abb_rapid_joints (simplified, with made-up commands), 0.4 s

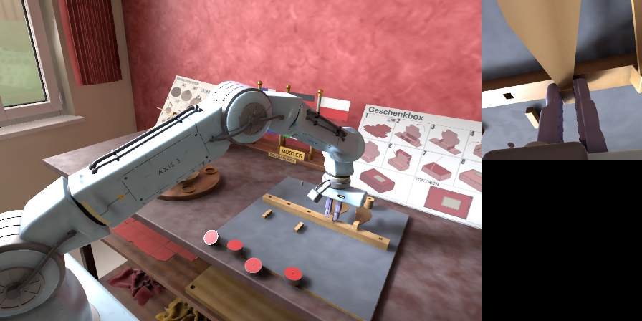R joints 21 59 0 59 -22 74 -43, 682 -239 48, -3 -1 -100, 3 -100 0, 11. Torso joints 452. Base. Camera -8 -452 500, 73 55 -41, 61 -79 3
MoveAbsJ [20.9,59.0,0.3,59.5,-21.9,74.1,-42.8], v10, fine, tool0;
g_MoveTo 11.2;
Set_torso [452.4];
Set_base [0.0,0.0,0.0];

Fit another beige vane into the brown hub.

MoveAbsJ [20.8,58.4,0.2,58.8,-22.3,75.6,-43.4], v30, fine, tool0;
g_MoveTo 0.0;
Set_base [0.0,0.1,0.0];
